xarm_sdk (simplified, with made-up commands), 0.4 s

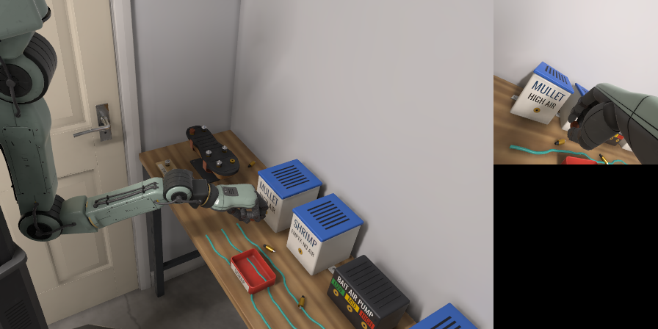R 468 -326 128, 34 -26 -91, 68 -60 42, 9, tips 18 42 148, 31 69 149, 8 71 150, -14 51 67. Base. Camera -297 -788 1014, 66 43 -62, 60 -79 9
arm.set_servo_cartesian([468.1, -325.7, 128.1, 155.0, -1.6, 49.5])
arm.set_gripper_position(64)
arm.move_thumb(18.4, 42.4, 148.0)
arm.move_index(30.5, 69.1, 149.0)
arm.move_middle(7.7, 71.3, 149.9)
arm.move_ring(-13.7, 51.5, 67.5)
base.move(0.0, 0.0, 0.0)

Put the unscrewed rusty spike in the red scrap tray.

arm.set_servo_cartesian([433.8, -366.3, 104.4, 158.2, -8.5, 24.8])
arm.set_gripper_position(0)
arm.move_thumb(17.8, 56.9, 143.2)
arm.move_index(29.2, 62.7, 146.7)
arm.move_middle(7.7, 63.7, 146.6)
arm.move_ring(-13.7, 51.5, 67.4)
base.move(-0.1, 0.0, 0.0)
